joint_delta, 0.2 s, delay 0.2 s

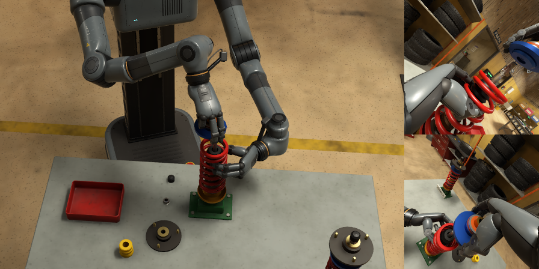R joints 68 18 -37 87 31 -99 50, 659 23 408, 1 0 -100, 100 8 1, 80, tips 17 1 124, 28 98 125, 6 96 125, -14 42 57. L joints 35 13 2 63 103 -66 2, 670 41 255, -27 -96 0, -96 27 -10, 37, tips 21 -12 124, 25 -67 124, 6 -63 125, -14 -43 56. Torso joints 661. Base. Camera 1735 -347 1725, -61 20 -77, 27 96 3

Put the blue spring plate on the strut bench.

R404584546576506523442485t502527499i499485502m500487500r500499500 L497502498511499502509485t502462491i499512497m500528483r500500501 B500500500
